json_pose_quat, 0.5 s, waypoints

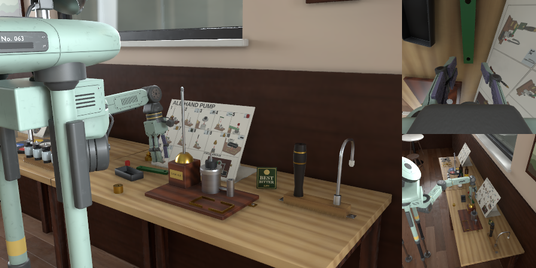R 787 286 73, 3 -18 -98, 99 13 0, 52. Base. Camera -337 -817 522, 76 61 -23, 62 -78 -2
{"arm": {"position": [0.787, 0.286, 0.073], "rotation": [0.070, 0.656, 0.750, -0.059], "gripper": 0.052}, "base": [0.000, 0.000, 0.000]}

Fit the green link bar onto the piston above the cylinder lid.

{"arm": {"position": [0.784, 0.284, 0.022]}}
